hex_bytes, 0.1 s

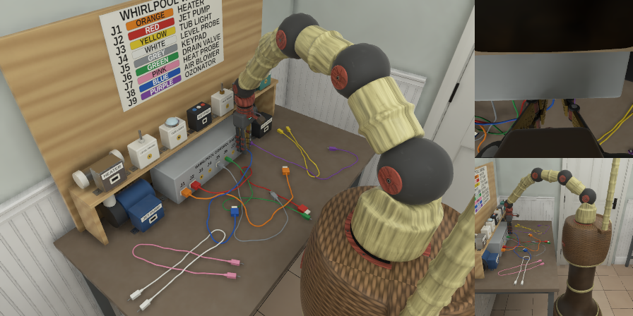R 25 876 1130, 1 100 0, 61 -1 80, 27. Base. Camera 1777, 0 64 77, 100 1 0

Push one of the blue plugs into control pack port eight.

800800800800800800B92800800800
